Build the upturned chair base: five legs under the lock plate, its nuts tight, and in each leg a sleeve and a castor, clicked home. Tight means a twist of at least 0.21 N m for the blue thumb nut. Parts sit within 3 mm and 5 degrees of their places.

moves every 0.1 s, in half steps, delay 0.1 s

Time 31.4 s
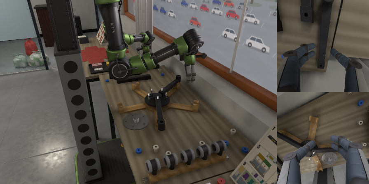C530 R565616492510599504498504400040t500471645i512528647m488528646e477589469 L514661668500600500468500595039t500529646i512472647m488472647e459585593

R512466431502528500500
R508480461
R503490482
hold
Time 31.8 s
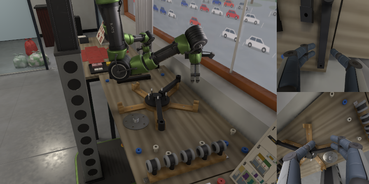C530 R567609479511599504479506402040t500471645i512528647m488528646e478589468 L514661668500600500468500595039t500529646i512472647m488472647e459585593

hold
hold
R498500498 L500516500
L500536500
L500558500
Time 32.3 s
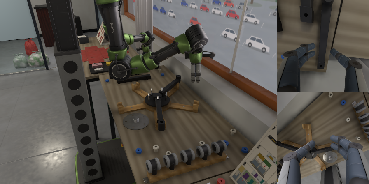C530 R567609478511599503479506402040t500471645i512528647m488528646e479589468 L514662668500600500468500595039t500529646i512472647m488472647e459585593

L500570500
L500564500
L498552500
L498528500
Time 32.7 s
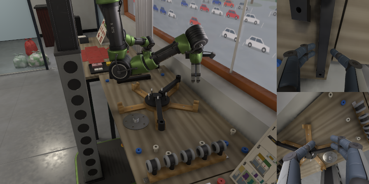C530 R567609478511599503479506402040t500471645i512528647m488528646e479589468 L514673668500600500468500595039t500529646i512472647m488472647e463583596

L498512500
L498502500
hold
hold
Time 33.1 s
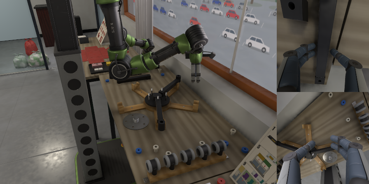C530 R567609478511599503479506402040t500471645i512528647m488528646e479589468 L514677668500600500468500595039t500529646i512472647m488472647e464582598

hold
hold
hold
L500496498
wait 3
Lt500495500i500505500m500505500
Li500506500m500506500
